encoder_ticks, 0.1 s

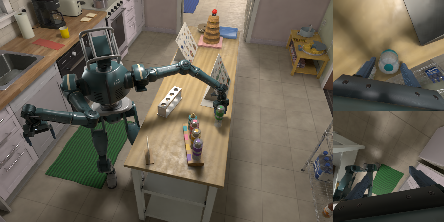R joints 85 -24 63 115 83 114 78, 350 -394 254, 0 -1 -100, 16 -99 1, 110. L joints 84 102 -109 58 -69 63 -39, 219 758 39, 15 2 -99, -16 99 0, 70. Torso joints 373. Base. Camera 1414 14 1297, -71 20 -67, 27 96 0
3019,1779,2760,3361,2989,3350,2937,110,2999,3203,807,2713,1262,2760,1603,70,373,0,0,2048

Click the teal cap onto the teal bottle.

3019,1780,2760,3362,2989,3350,2937,110,2993,3188,768,2699,1298,2727,1588,70,373,0,0,2048
